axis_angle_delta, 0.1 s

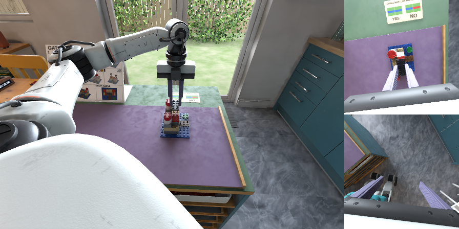R 360 -270 347, 0 0 -100, 0 -100 0, 128. L 467 420 142, 0 0 -100, 71 -70 0, 25. Base. Head 48 41. Camera 127 63 503, 51 56 -66, 74 -67 0

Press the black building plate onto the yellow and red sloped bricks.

right position: 0.0 0.0 0.0
left position: -0.1 0.0 -0.1; gripper: 0.0
base: 0.0 0.0 0.0
head: -0.1 0.0
